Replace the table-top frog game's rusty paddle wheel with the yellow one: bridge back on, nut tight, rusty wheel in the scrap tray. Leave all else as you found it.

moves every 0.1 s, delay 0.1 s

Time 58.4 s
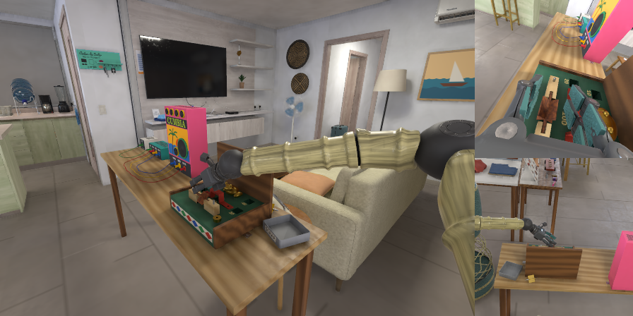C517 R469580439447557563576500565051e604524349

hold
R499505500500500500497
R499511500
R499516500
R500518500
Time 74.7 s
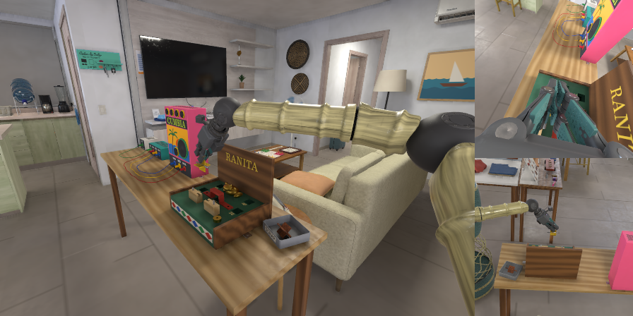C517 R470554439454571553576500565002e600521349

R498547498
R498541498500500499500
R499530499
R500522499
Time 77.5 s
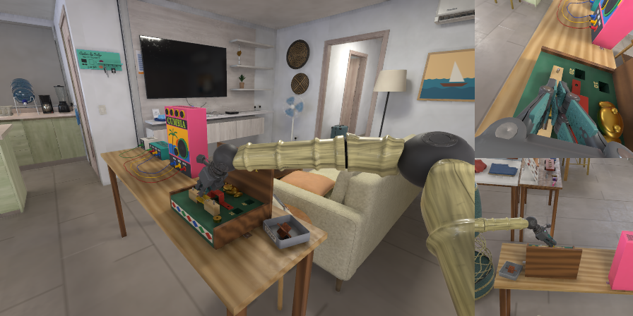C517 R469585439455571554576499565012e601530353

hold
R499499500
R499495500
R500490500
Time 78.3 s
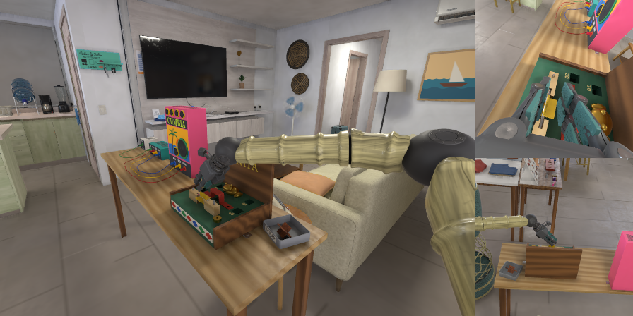C517 R470578441453569555576499565027e602529352

R525506521509500508500
R523512519508500508500
R515511513506500505500
R508508507503500503500
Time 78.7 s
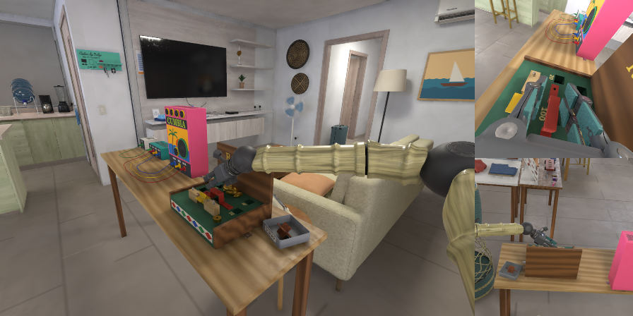C517 R480581449446557563576500565035e612535350

hold
hold
hold
hold
hold
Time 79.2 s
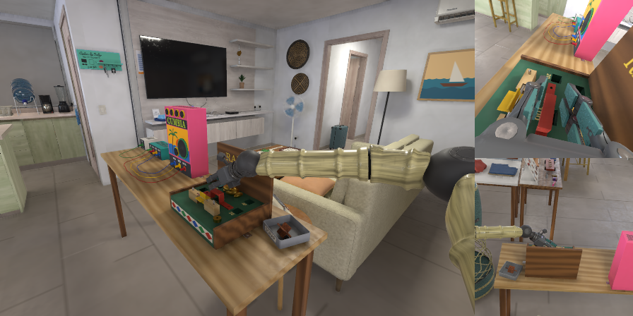C517 R481582450445555564576500565035e614537350

R500504499
R500508499
R500512500
R499514500
R499512500
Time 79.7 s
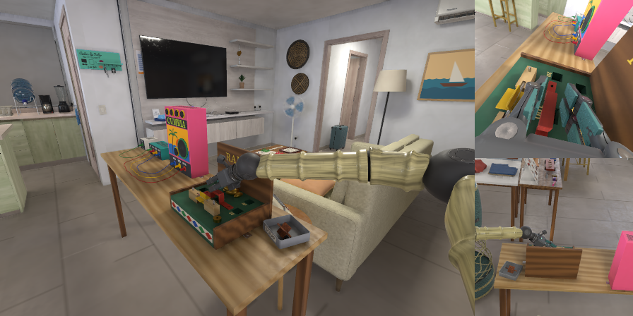C517 R481585450445555564576500565035e614539351

R500508499
R500504499
hold
hold
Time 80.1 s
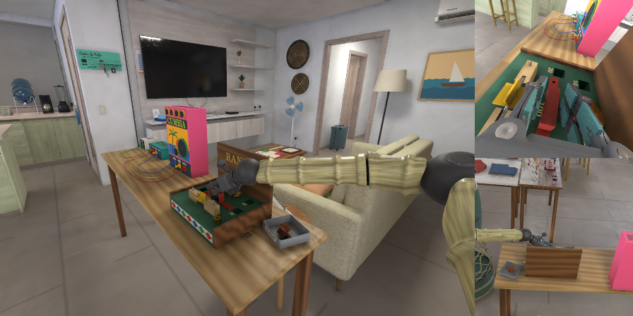C517 R481589450445555564576500565035e614540352

R500499500501500500481
hold
hold
hold
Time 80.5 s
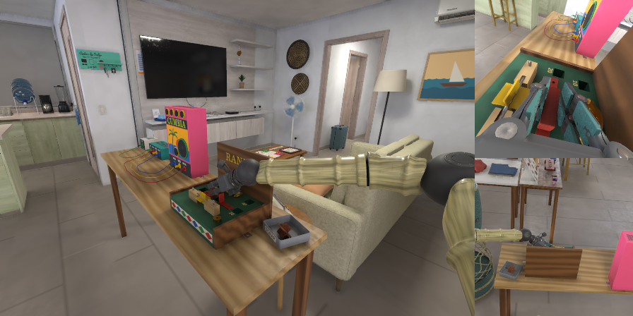C517 R481589450445554564576500565023e614540352

hold
R499496500
R499490500
R499480500
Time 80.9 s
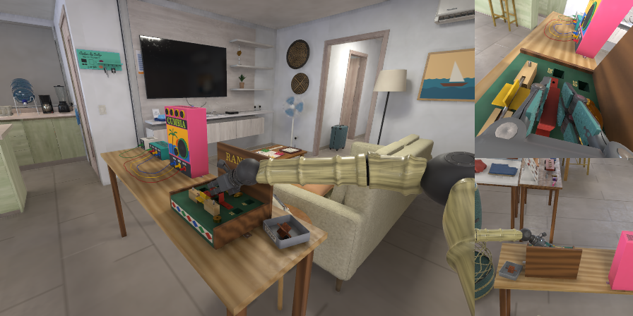C517 R481588450445554564576500565023e614540351

R499473499
R497470497e499489496
R494472495
R489479491
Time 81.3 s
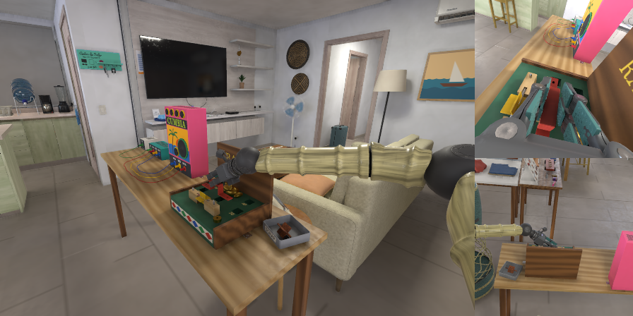C517 R480578449445554564576500565023e614536350

R483487486
R478495482
R478499482
R483501486
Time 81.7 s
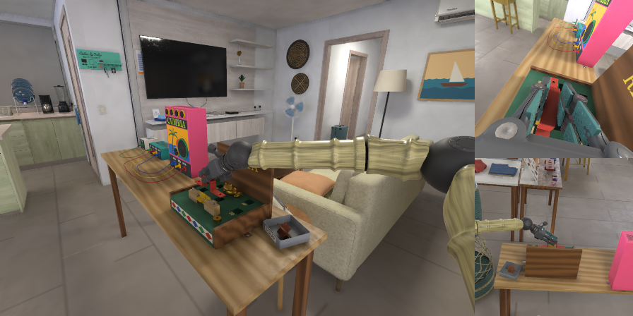C517 R473573443445554564576500565023e611532350

R489503490
R494503495
R498502498
hold
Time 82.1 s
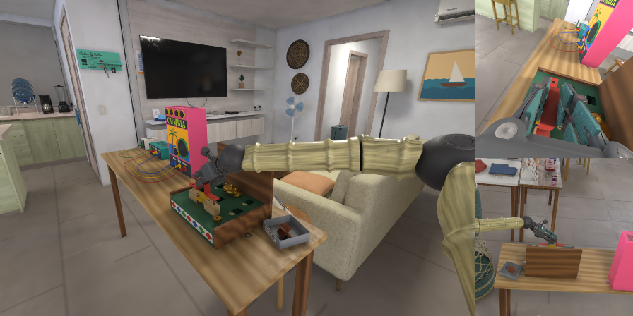C517 R469574440445554564576500565023e608531351

R500500500
hold
hold
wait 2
R499501500
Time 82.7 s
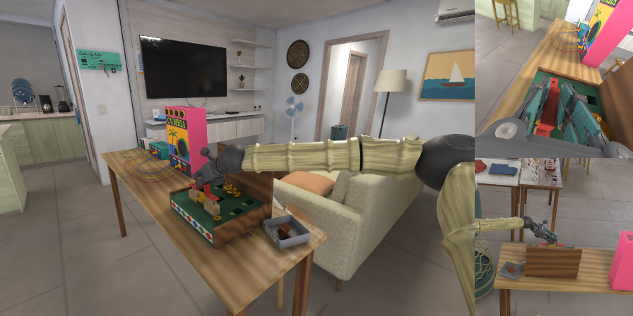C517 R469575440445554564576500565023e608531351

R499502500
R499504499
R500504499
R500504499
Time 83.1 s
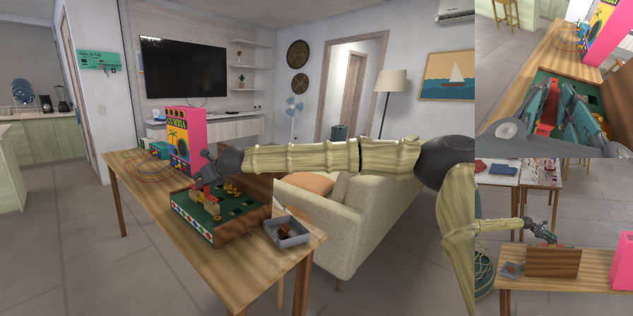C517 R469576440445554564576500565023e608532351

R500504500
R499505500
R499505500
R499505500
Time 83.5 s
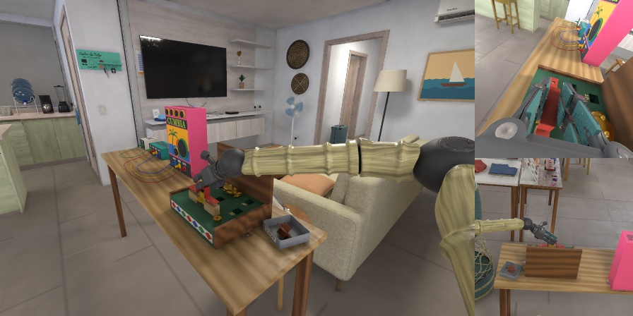C517 R469578440445554564576500565023e608533351

R500504500
R500504500
R499504499
R499503499
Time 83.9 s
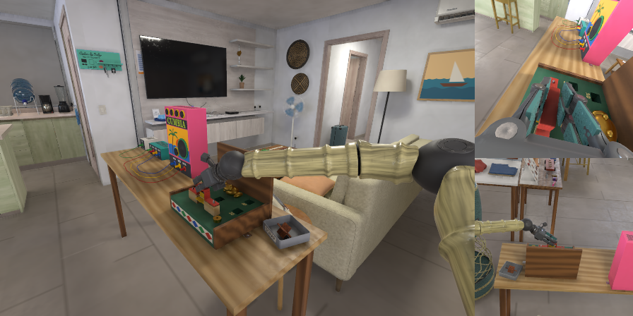C517 R469580440445554564576500565023e608533352

hold
hold
R500500500500500500500
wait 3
R499500500500500500513
hold
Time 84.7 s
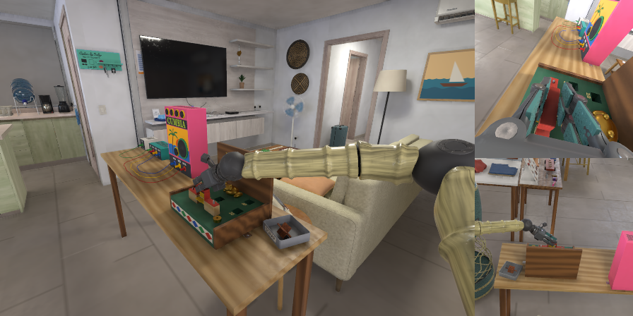C517 R469580440445554564576500565023e608534352

hold
hold
R500498499
R500495500
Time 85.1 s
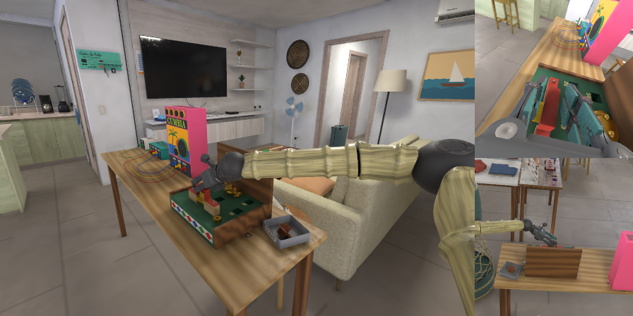C517 R469580440445554564576500565036e608534352

R500490499499500499500
R500485497497500497500
R501485493495500495500
R504489489491501492500
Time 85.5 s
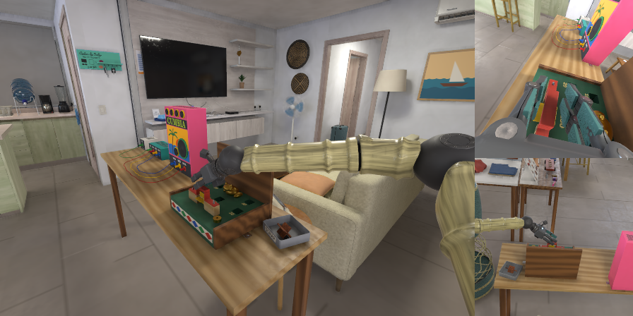C517 R469576439447557563576500565036e607531351

R505496486488500490500
R505499483486500489500
R505502481485500488500
R507503481485500487500
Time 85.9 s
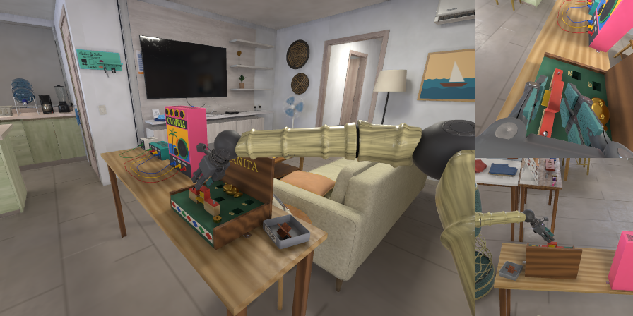C517 R471574433456574551576500565036e604524349

R508504481485500487500
R510505481485500487500
R513507480485500487500
R515508480485500487500
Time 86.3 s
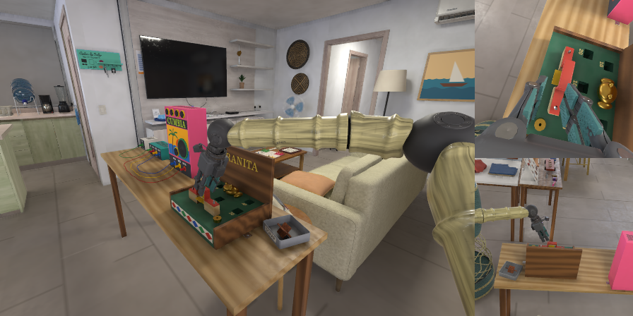C517 R475576424472590533576500565036e598521349

R515508480485500487503
R515508480485500487503
R515509481486500487500
R514512484488500489500
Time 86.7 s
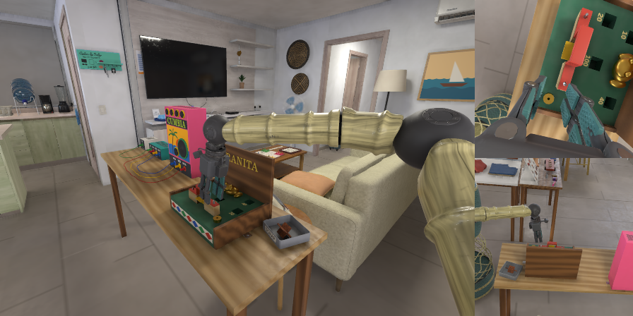C517 R482580416489599513576500565039e594519350

R511516487490500491500
R506520492494500494500
R502521496497500497500
R501516498
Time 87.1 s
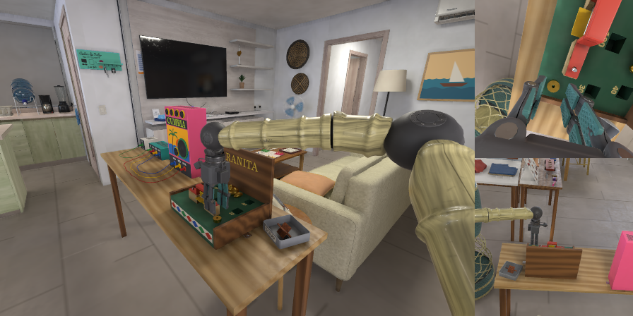C517 R486587411500600501576500565039e590520352

R501509500
R500504500
hold
hold
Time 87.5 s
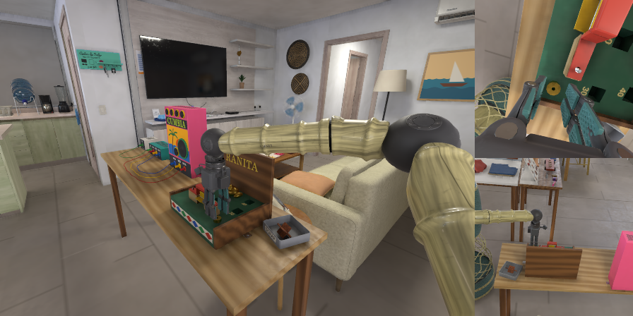C517 R486591411500600500576500565039e590522353

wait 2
R499505499
R499511499
R499514499
R500512500500500500481
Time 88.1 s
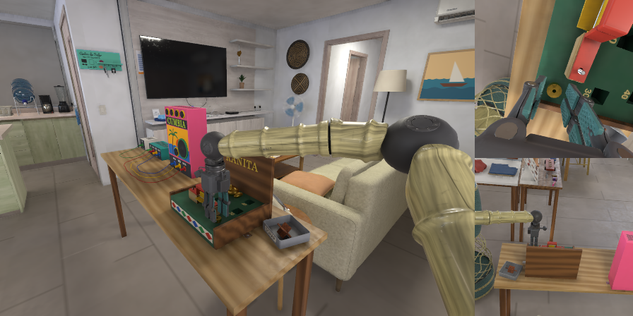C517 R486594411500600500576500565039e590522353

R500507500
hold
hold
R499499499
R499495500
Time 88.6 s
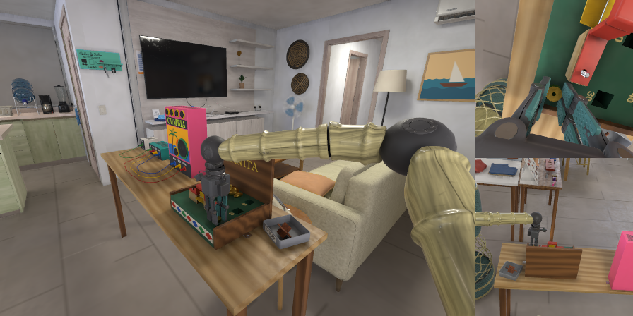C517 R486596411500600500576500565024e590524354

R500489500
R500479500
R500471500500499500500
R499470501500494499500
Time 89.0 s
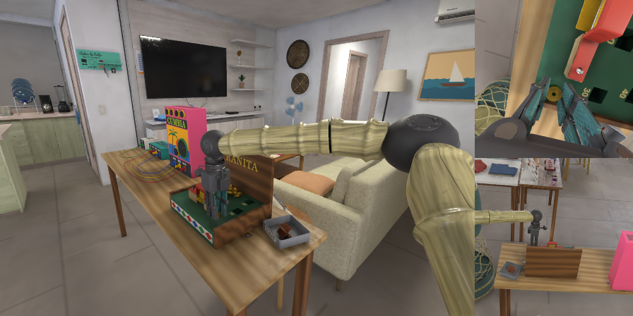C517 R486590411500600500576500565024e590522353

R499474502500486499500e498499500
R498482504499473500500
R499490506499461500500
R498496507500453500500
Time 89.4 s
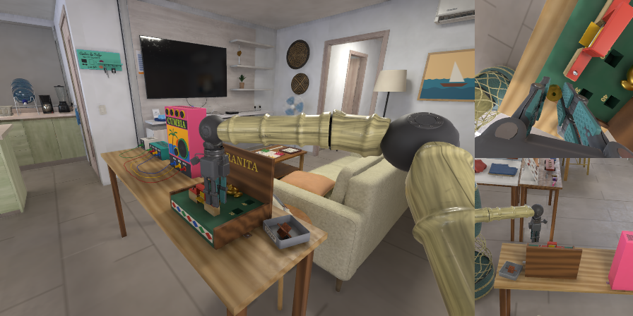C517 R485580412500600500553500585024e589521352

R497499507500450501500
R498500507500449501500
R498501507500448500500
R498500507500448500500
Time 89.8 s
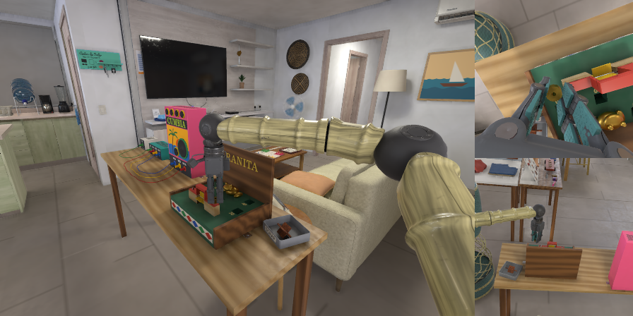C517 R484580415500600500482500598024e589528356

R497500507500448500500
R498500507500448500500
R497500507500448500500
R497500507500448500500
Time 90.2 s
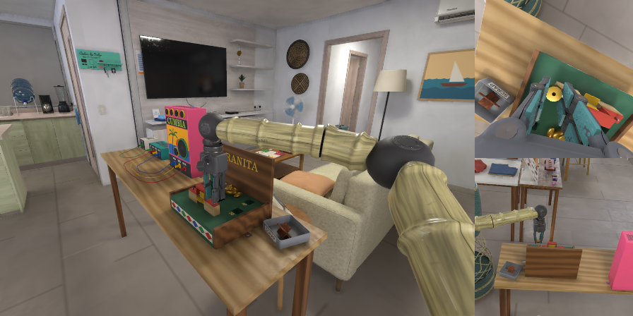C517 R484580418500600500418500558024e588534359

R498500507500448501500
R498500507500448501500
R498500507500448500500
R497500507500450500500e494513506
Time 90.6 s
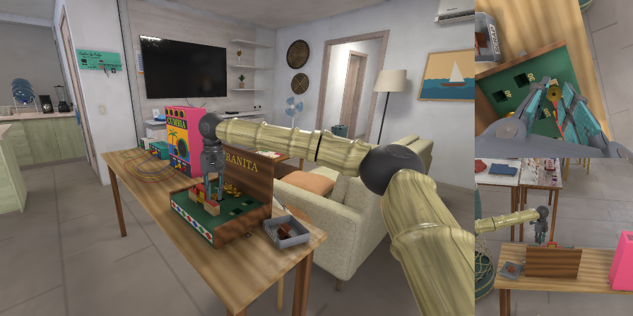C517 R483580421499600500401499485024e586539362

R498501507500454500500e495513506
R499503505500463500500
R499503503500475500500
R499503501500487500500
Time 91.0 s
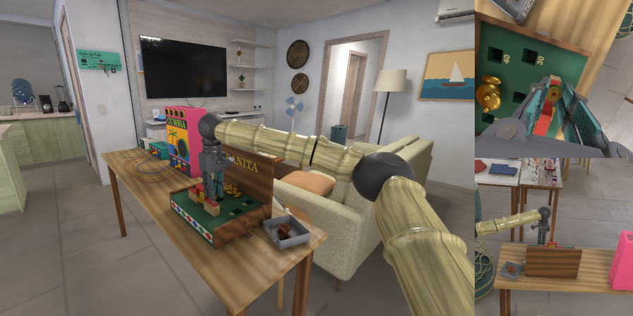C517 R482581424500600500428500431024e584544364

R499502500500495500500
hold
hold
hold
hold
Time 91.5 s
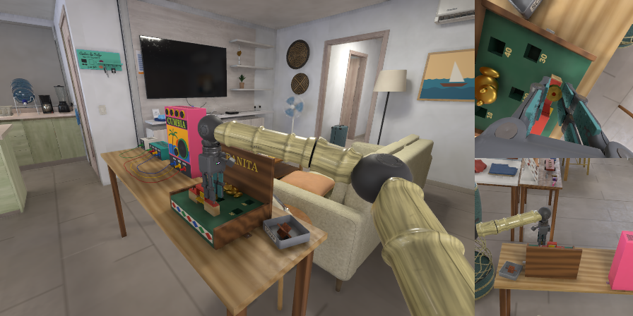C517 R482582424500600500433500425024e584545364

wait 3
R500501500
R500503500
R500505500
R500505500
R500505500
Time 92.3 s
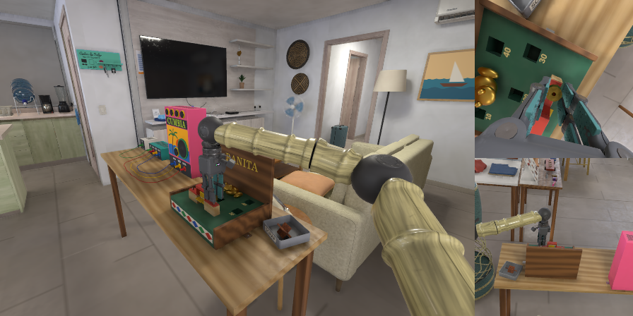C517 R482583424500600500433500425024e584545364

R500505499
R500504499
hold
hold
R500501500500521500500e499484495
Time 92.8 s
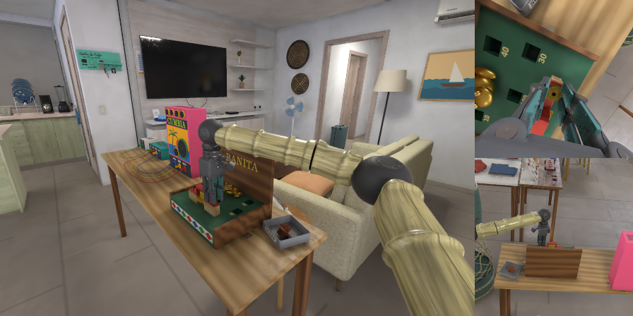C517 R482585424500600500433500425024e585546365

R500501500500543500500
R500501500500552499500
R500501500500553499500
R500501500500554499500
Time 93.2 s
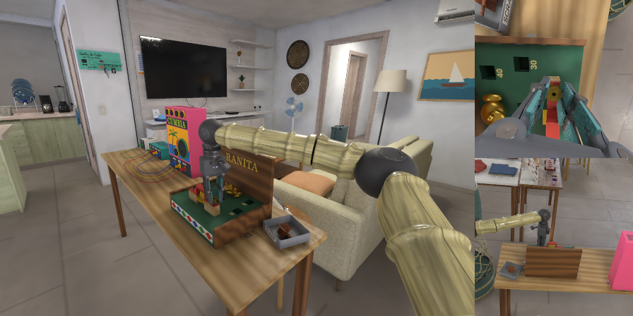C517 R482585424499600500406499466024e584540363

R500501500500553499500
R500501500500553499500
R500501500500553498500
R500501500500553498500
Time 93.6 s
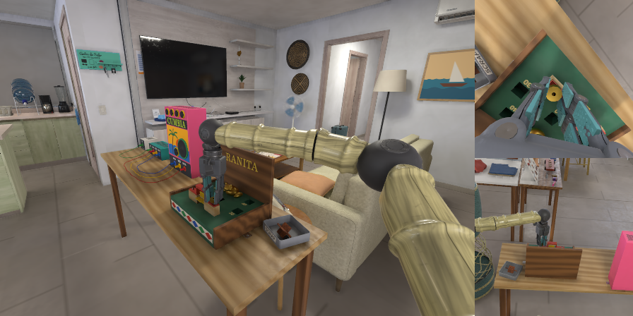C517 R482585424499600500410499543024e584535361

R500501500500553499500e494483494
R500501500500553499500
R500501500500553499500
R500501500500552499500
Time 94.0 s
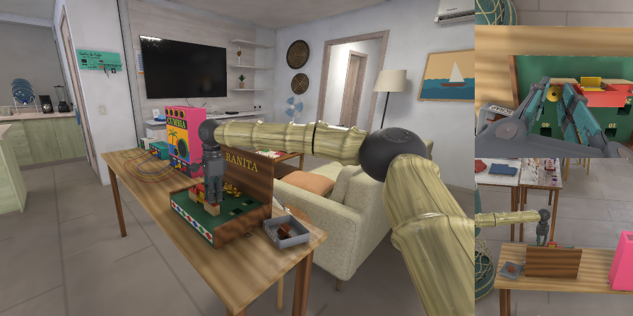C517 R482585425499600501467499595024e582528358

R500501500500553499500
R500501500500554499500
R500500500500554499500
R500500500500555499500
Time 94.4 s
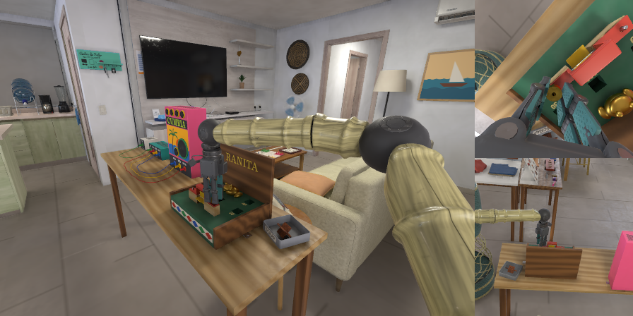C517 R482585424500600501544500590024e580522356

R500500500500555499500
R500500500500554499500
R500500500500551499500e493488494
R500500500500548499500
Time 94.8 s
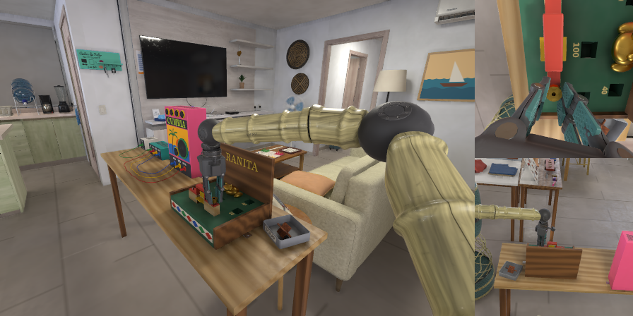C517 R482585424500600500595500530024e577515352

R500500500500550499500
R500500500500553499500
R500500500500554499500
R500500500500555499500
